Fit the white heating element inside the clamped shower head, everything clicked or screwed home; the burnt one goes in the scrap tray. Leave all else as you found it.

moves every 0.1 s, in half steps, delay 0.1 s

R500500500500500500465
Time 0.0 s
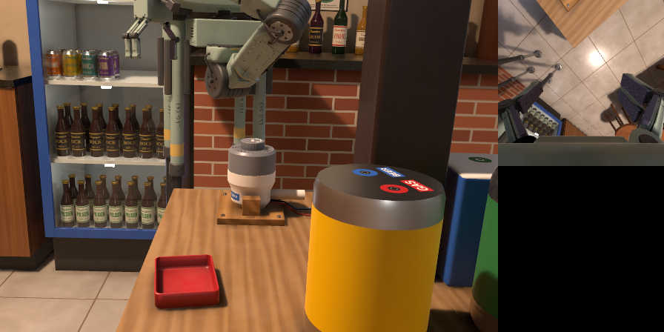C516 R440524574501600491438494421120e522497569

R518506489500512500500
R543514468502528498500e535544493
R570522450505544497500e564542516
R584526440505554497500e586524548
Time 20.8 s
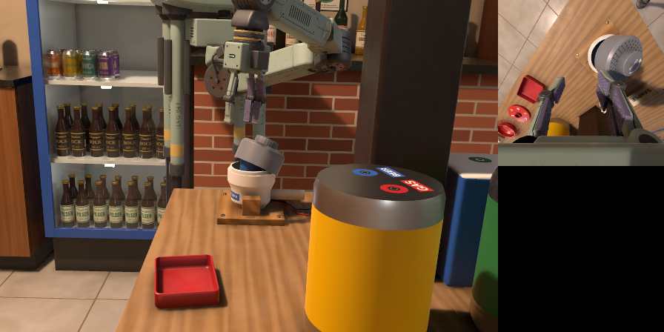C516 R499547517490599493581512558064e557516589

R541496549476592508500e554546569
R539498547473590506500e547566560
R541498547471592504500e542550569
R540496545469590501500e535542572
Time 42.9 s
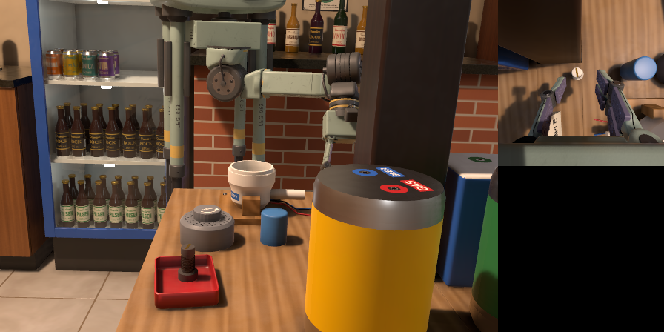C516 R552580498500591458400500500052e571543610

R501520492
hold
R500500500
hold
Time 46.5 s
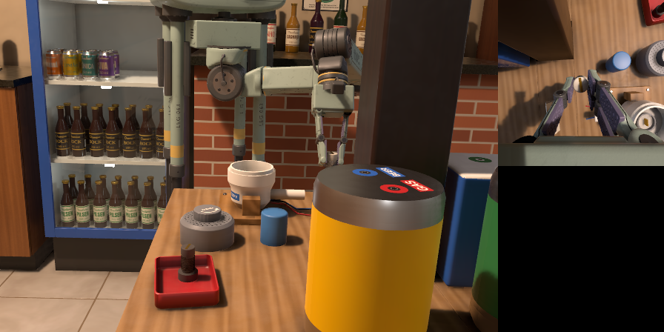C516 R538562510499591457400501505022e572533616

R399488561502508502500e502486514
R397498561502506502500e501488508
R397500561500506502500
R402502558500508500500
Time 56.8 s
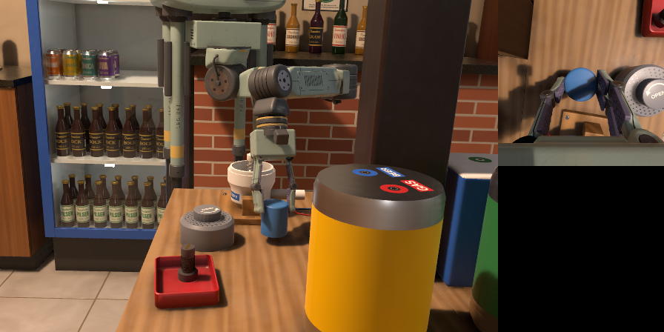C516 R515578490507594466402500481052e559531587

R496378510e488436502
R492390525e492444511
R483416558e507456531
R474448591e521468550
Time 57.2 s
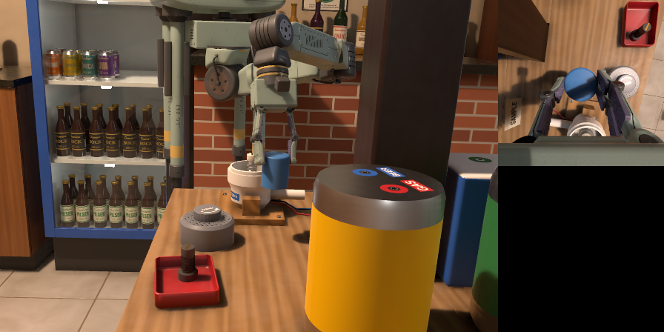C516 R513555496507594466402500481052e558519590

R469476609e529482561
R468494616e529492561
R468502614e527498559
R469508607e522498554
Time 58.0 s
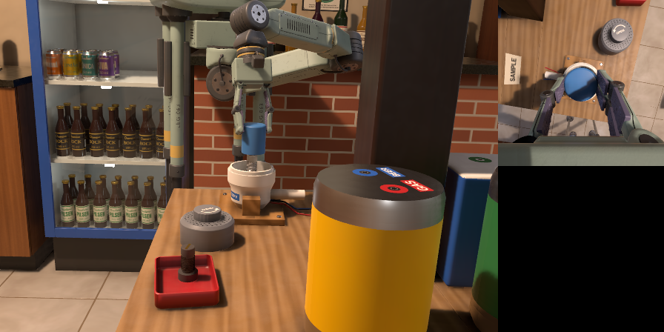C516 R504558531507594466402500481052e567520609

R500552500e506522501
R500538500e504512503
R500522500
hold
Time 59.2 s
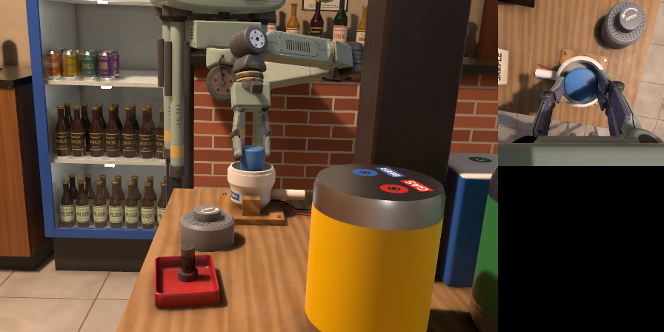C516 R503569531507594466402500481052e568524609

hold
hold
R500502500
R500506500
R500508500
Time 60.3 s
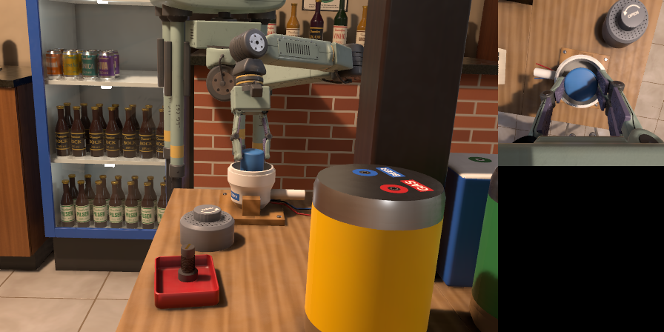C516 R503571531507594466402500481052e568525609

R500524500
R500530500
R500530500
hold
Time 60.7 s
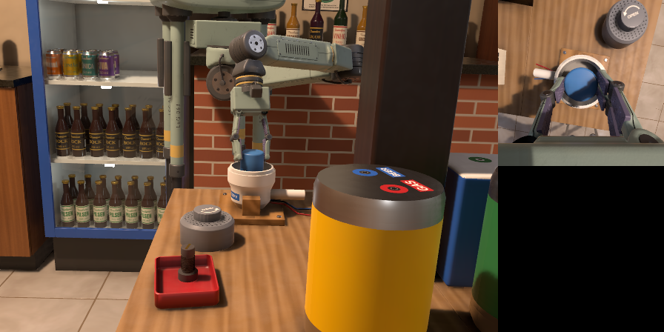C516 R503571531507593464402500481052e568525609

hold
R500522500
R500514500
R500506500
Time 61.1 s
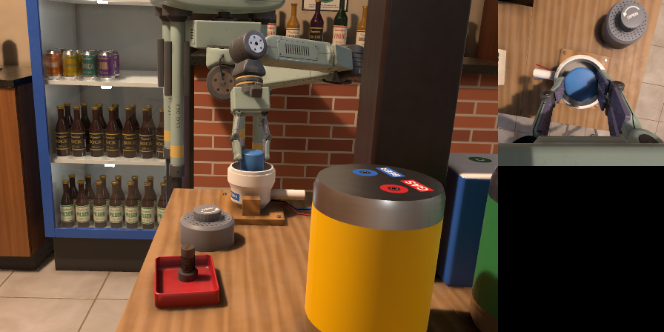C516 R503571531507593465402500481052e568525609

R500500502
R500498502
hold
hold
R500498502502500500522
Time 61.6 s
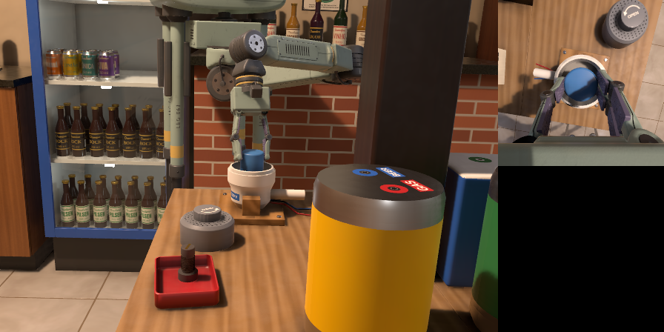C516 R503571531507594465402500481052e568525609

hold
hold
hold
hold
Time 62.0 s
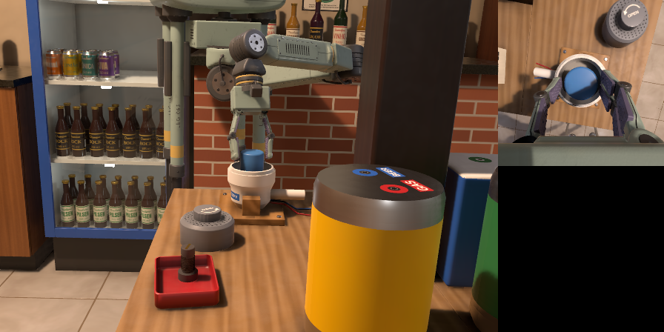C516 R503571531507594466402500481074e568525609

hold
R500480498502496502500e496484499
R499444496501492504500e492468499
R494432489500470512511e486462488
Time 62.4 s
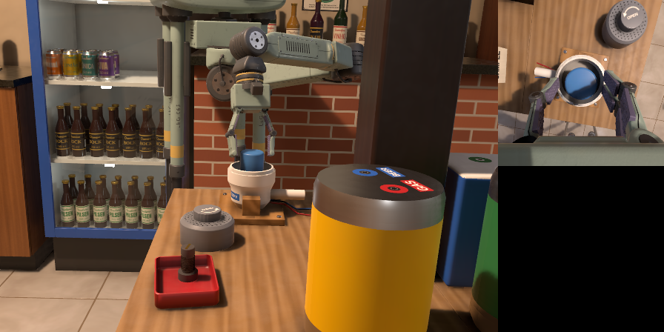C516 R503566531506594467402499478074e567522609

R488456476500432524500e478466470
R483482463501404533500e476472460
R480496460503396533500e474474458
R480500462503394533500e474478460
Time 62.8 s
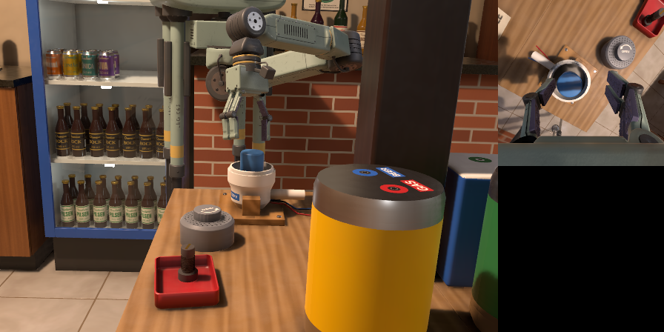C516 R499559523506596473442481421085e563515601

R481502463501392531500e474480462
R482500461501392531500e473480463
R480500460502392529500
R481500463502390527500e475510454
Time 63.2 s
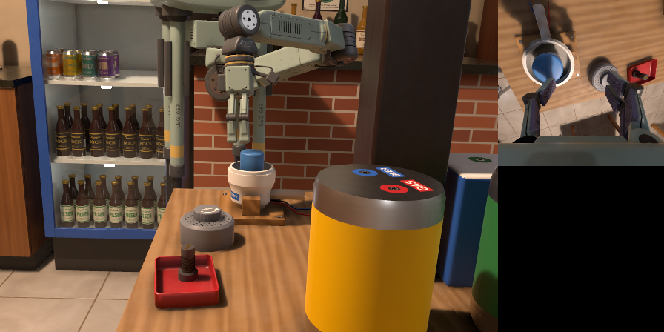C516 R496560516504597478509477403085e557511593

R481500463504390525500
R481500463505390523500
R481500463503390521500e467484465
R480500462503390519500e464480468
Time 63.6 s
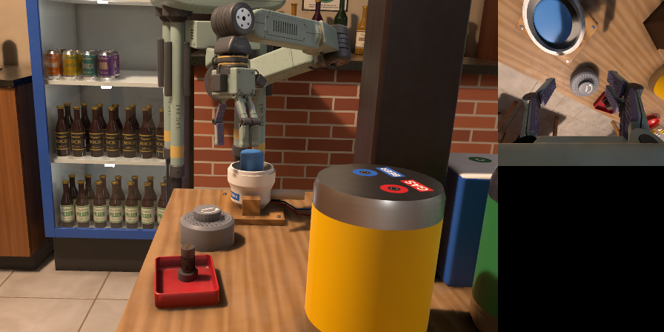C516 R492560508504599484579488440085e551512584

R480500460503388519500e466500460
R482502461503390517500e468516457
R482502461506390515500e466508460
R481500463506390511500e459492465
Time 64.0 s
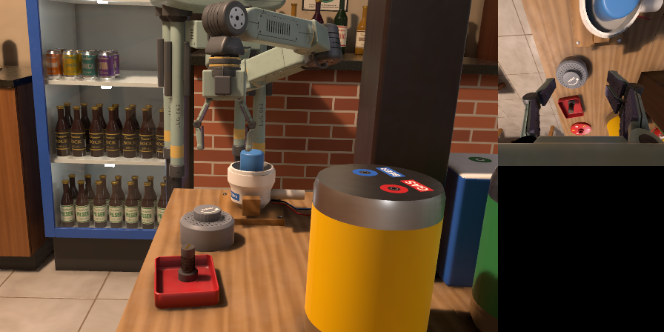C516 R488560499502600491596501526085e543512575

R481498463505390509500e458488469
R480500462505388509500e456488469
R481500463505390507500e454490471
R481508465505394505500e456496471
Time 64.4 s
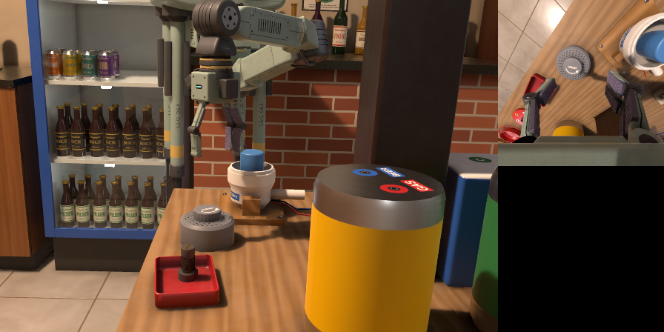C516 R484560491501600497547502588085e533510569

R485520469505408505500e466504474
R490542476504434503500e479514481
R496564487502466500500e498526488
R498572498500490500500e511532494
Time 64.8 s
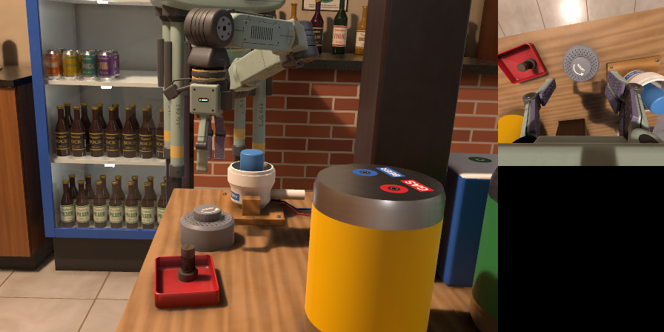C516 R482568487500600500510500600085e528513564

R500568500e514528498
R500548500
R500524500
hold
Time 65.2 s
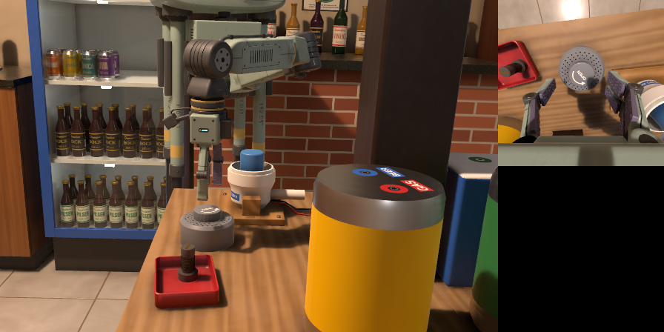C516 R481578487500600500509500600085e530517563

hold
hold
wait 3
R500518500500500500489
R502536502
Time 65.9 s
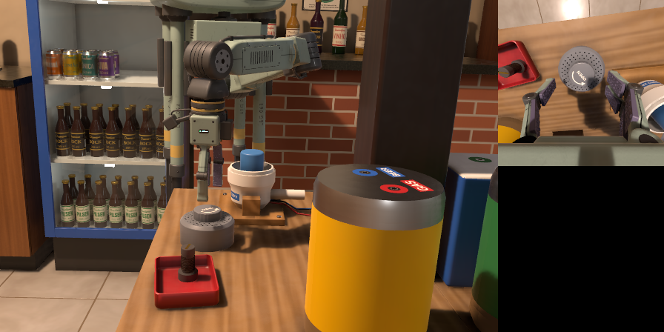C516 R482579487500600500509500600084e530518563

R502540502
R500532502
R500524500
R500520500
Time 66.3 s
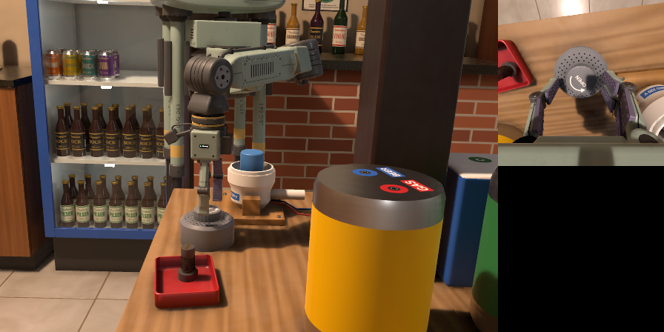C516 R482586487500600500509500600074e531522563

R500512500
hold
hold
R500498500500500500470
hold
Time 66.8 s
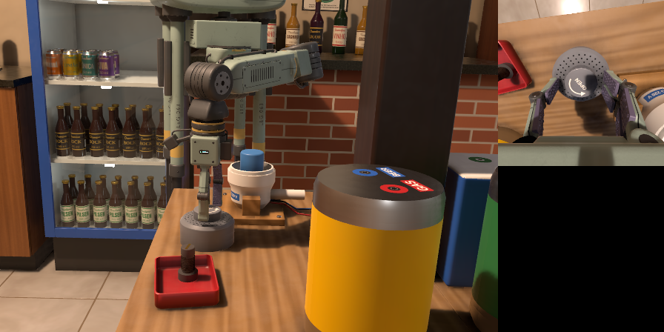C516 R482588487500600500509500600074e532523563

R500500500
hold
hold
hold
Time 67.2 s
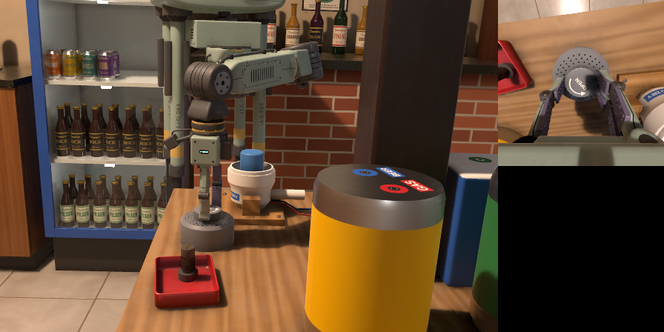C516 R482588487500600500509500600054e532523563

hold
hold
hold
hold
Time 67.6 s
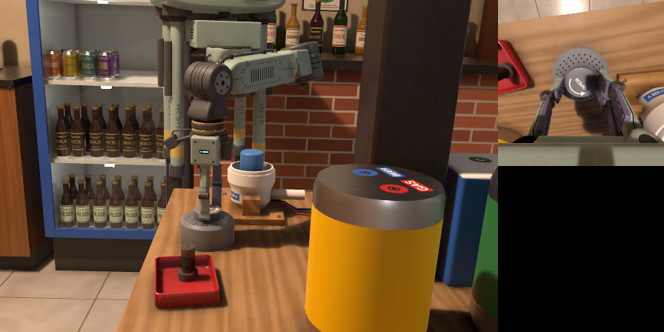C516 R482588487500600500509500600053e532523563

hold
hold
R500466500500494500500e495478503
R500428500500490500500e491460507
R498398500500486500500e486450510
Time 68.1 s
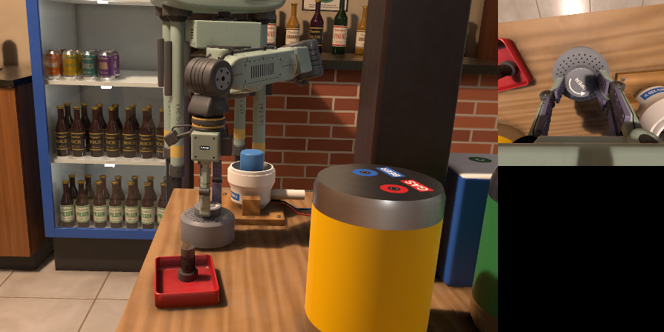C516 R482581487500600500505500600053e531518564

R500390502500484500500e482448509
R503384505500482500500e482446511
R508388513500480500500
R520408542500474500500e522468528
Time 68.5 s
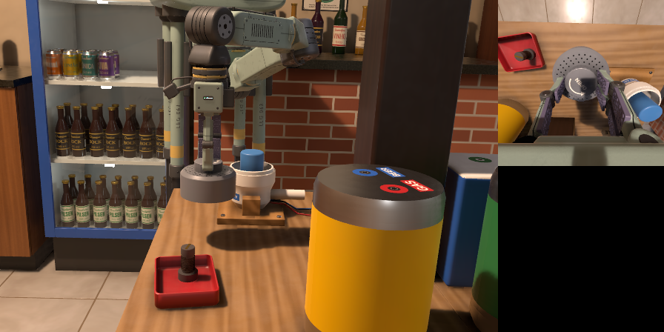C516 R483554490500600499490500600053e528507566

R536434570500468500500e553476549
R549462591500464500500e572474572
R553486601502466500500e576480583
R552500605504466501500e581506579
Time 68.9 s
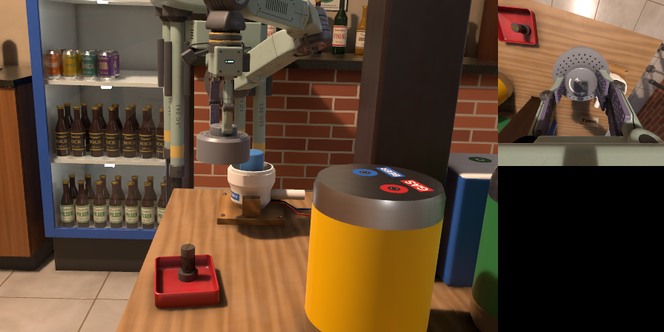C516 R491548506500600499469501595053e541502580

R553502603504466501500e577512581
R551504599502470500500e564502585
R545510590502474500500e552498583
R531530561502482500500e536508556
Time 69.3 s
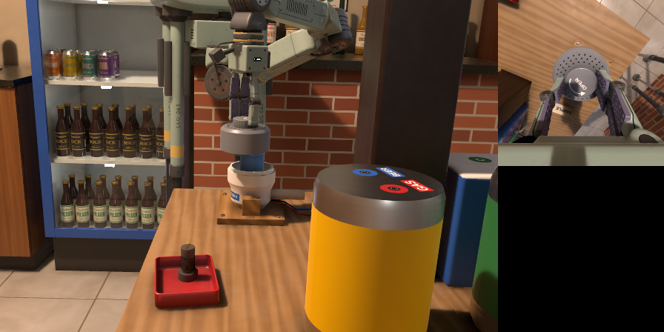C516 R502548527500600499448501586053e556503598

R514550526502490500500e521518523
R505554507e512520504
R502542502e508516499
R500522502
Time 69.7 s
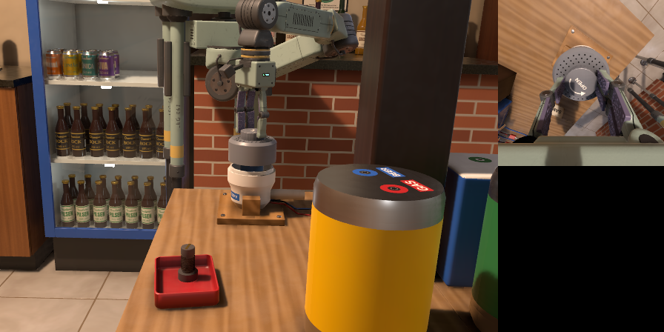C516 R503558530500600500445500583053e559507601

hold
hold
hold
R500502500
R500508498
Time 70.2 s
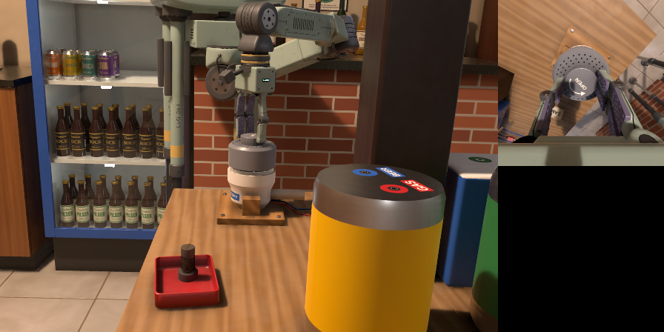C516 R503559530500600500445500583053e559507601

R500510500
R500508500
R500506500
hold
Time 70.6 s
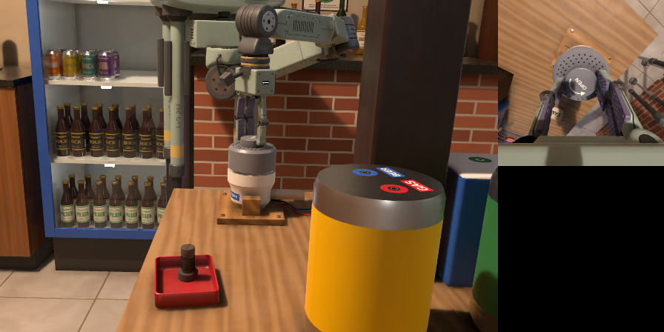C516 R503560530500600500445500583053e559508601

hold
R500504500502534500500
R500502500502568500500
R500502500502592500500e506532487
R500502500502604500500
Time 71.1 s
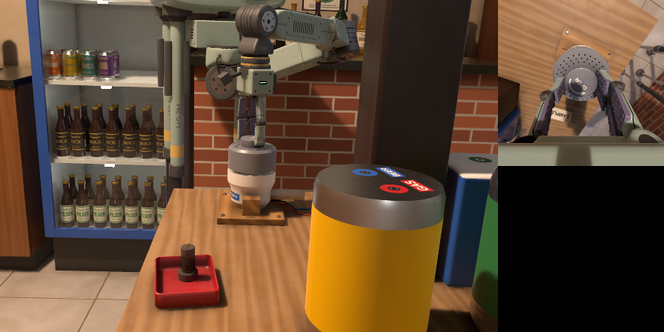C516 R503560530500600500482500598053e561512599

R500502498502614500500
R500502498500612500500e504536484
R500502500500612500500e500504498
R500502500500612500500e498500498
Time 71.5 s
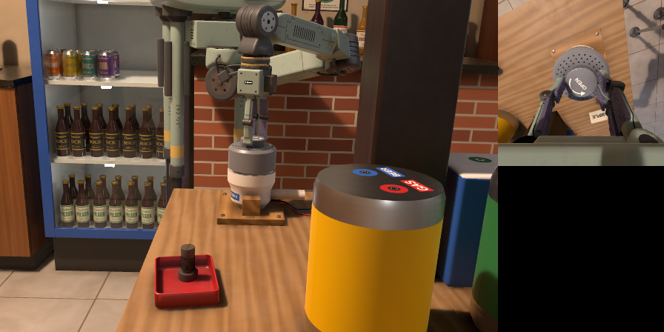C516 R503560530500600500551500586053e562518597

R500502500500612498500e500500500
R500502498500612498500e498498498
R500502498500612498500e498500498
R500502498500612498500e498494500
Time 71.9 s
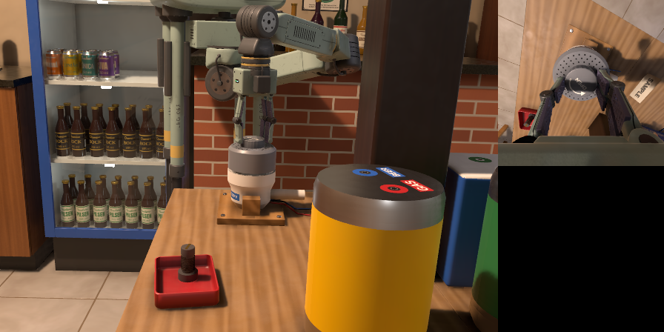C516 R503560530500600500598500522053e562519597

R500502498500612498500e500504498
R500502498500610498500e500500498
R500502498500610498500e500498500
R500502498498614500500e500502500
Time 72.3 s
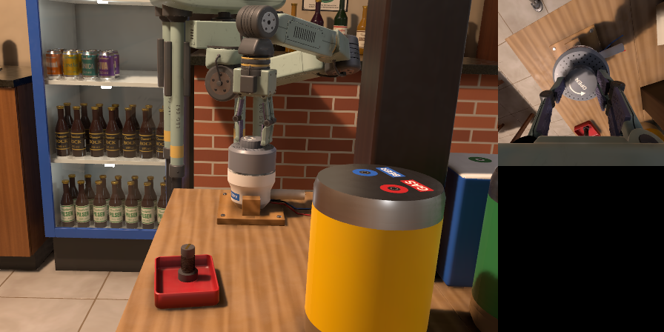C516 R503561530500600500583501444053e561519597

R500502498498610500500e500496502
R500502498498610500500e500504498
R500502498498612500500e500494502
R500502498498612500500e500502500
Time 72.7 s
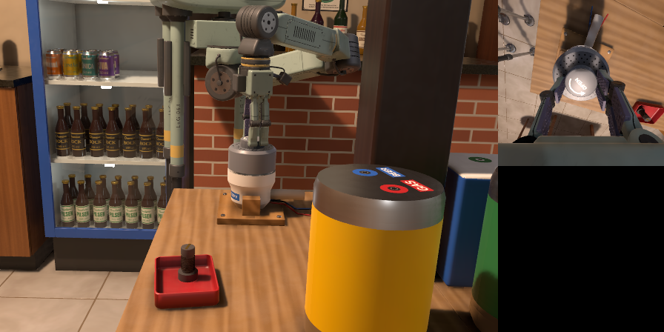C516 R503561530500600501517501401053e561518597

R500500498498612500500e500496502
R500500498498612500500e500498502
R500500498498610500500e502510498
R500500498498612500500e502502502
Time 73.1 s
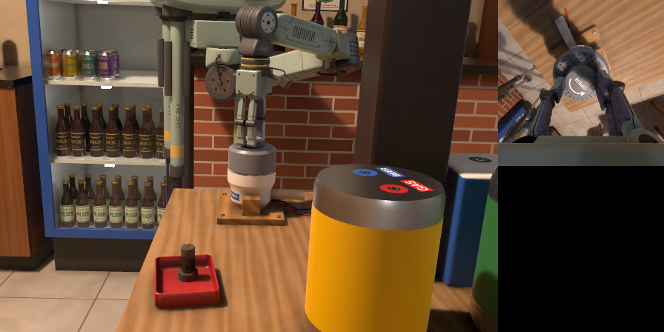C516 R503561530500600501440501420053e561519597

R500500498500612500500e502504500
R500500498500612502500e500496502
R500500498500612502500e500496502
R500500498500608502500e502510498
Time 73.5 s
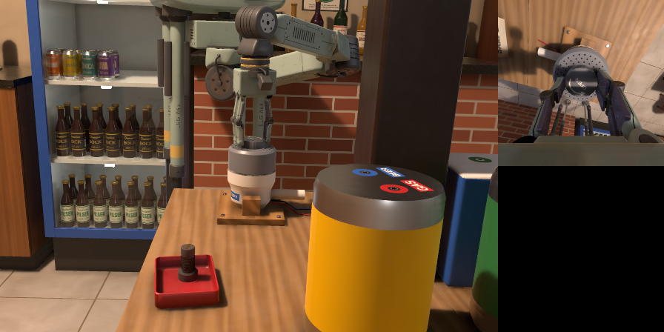C516 R503561530500600500400500499053e561518597

R500500498500596502500
R500500498500576502500e503526492
R500500498500546502500
R500500498500516502500
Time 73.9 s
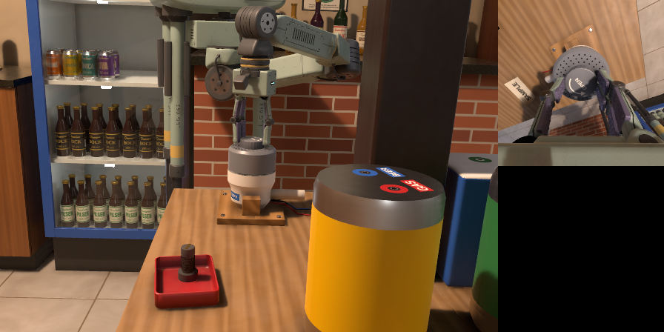C516 R503561530501600500413500550053e562522595

hold
hold
R500500498500500502514
hold
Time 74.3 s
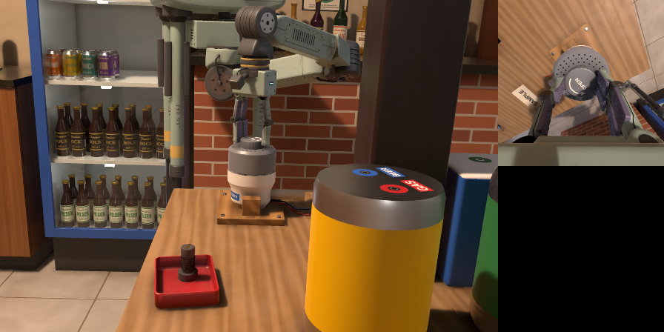C516 R503561530501600500415500553053e562523595

R500500500
hold
R500500500500494500500
R500500500500468500500
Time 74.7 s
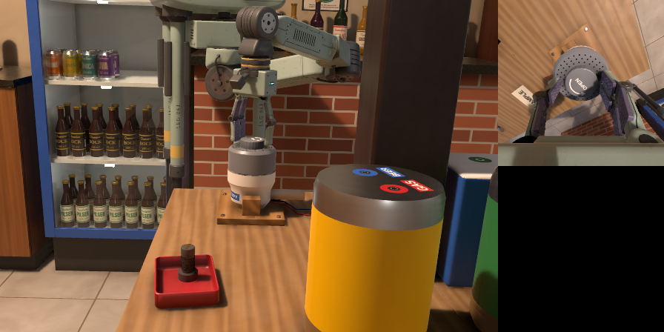C516 R504561530500600500415500552067e562523595

R500500500500438500500e499478508
R500500500500412500500
R500500500500400500500e496466514
R500500500500396500500
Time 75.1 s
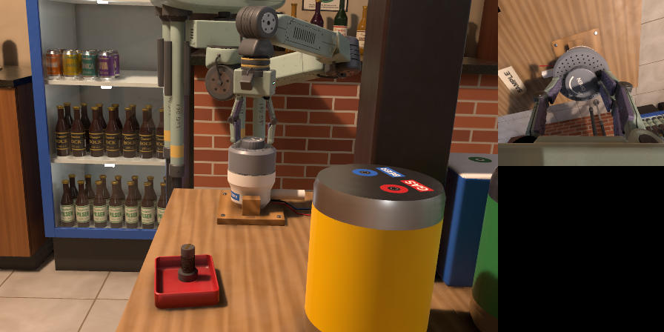C516 R503561530500600500400500506067e561518597

R500498500500396500500e494462515
R500500502500394500500
R500500500500392500500
R500500500500390500500e497488504
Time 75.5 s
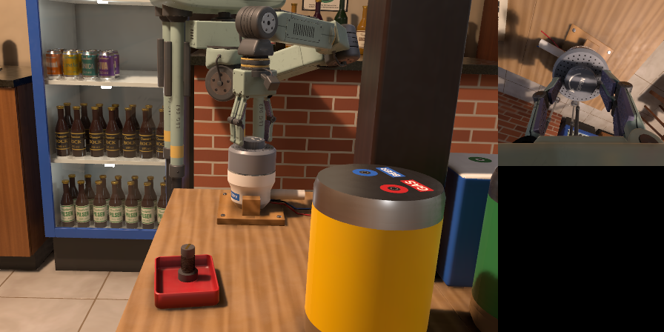C516 R503561530500600500431500427067e560511600

R500500500500392500500
R500500500500394500500e502500502
R500500500500394500500
R500500500500394500500e502508498
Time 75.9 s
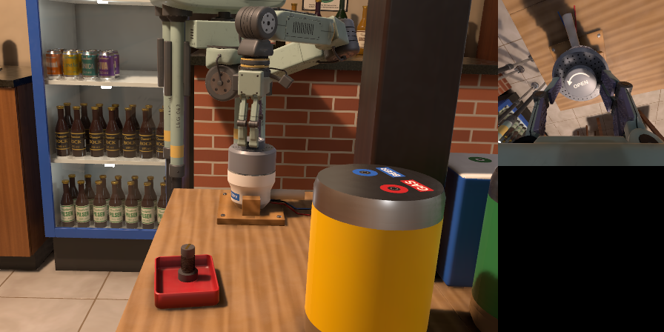C516 R503561530500600500493500400067e560509600

R500498500500394500500
R500500500500394500500e502502500
R500500500500394500500e500500500
R500500500500394500500e502506498
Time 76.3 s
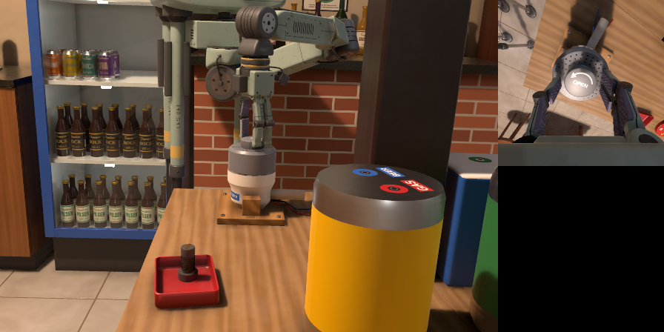C516 R503561530500600500572500431067e560510600

R500500500500392500500e500502500
R500500500500392500500
R500500500500392500500e500500500
R500498500500392500500e502504498
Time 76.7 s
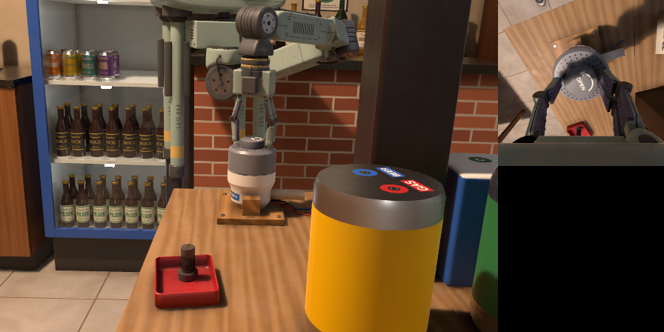C516 R504561530500600500600500492067e560509600

R500502500500392500500e503510496
R500502500500392500500
R500500500500394500500e500500500
R500498500500394500500e500496502
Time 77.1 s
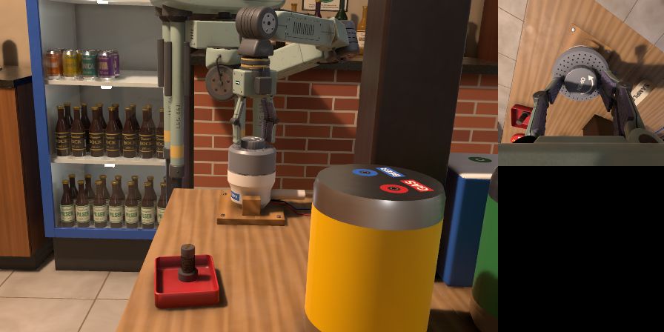C516 R504561530500600500576500565067e560509600

R500500500500396500500e503510496
R500500500500406500500
R500500500500420500500
R500500500500452500500
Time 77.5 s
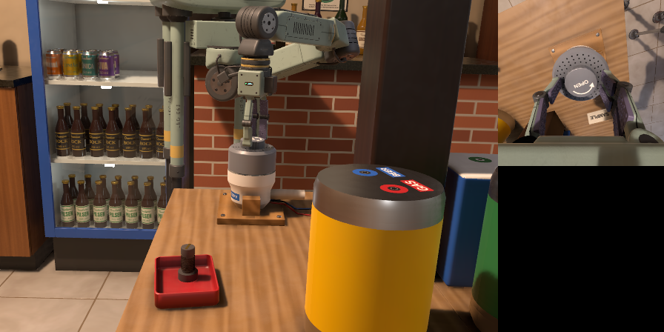C516 R503561530500600500515500599067e559509601

R500500500500482500500
hold
R500500500500500500477
hold
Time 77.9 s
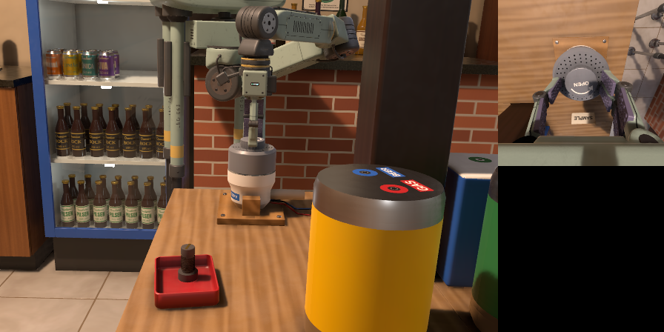C516 R504561530500600500500500600067e559508601

hold
hold
hold
hold
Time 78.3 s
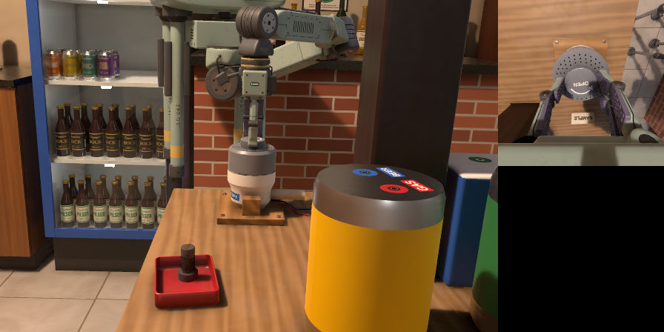C516 R503561530500600500500500600054e559508601

hold
hold
hold
hold
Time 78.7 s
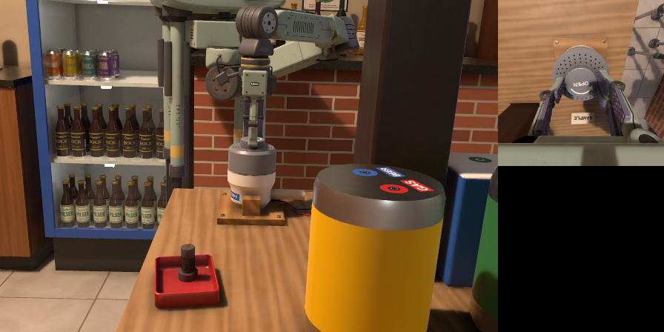C516 R503561530500600500500500600053e559508601

R500502498500532500500
R500504498500566500500
R500504498500590500500
R500504498500602500500e508538487
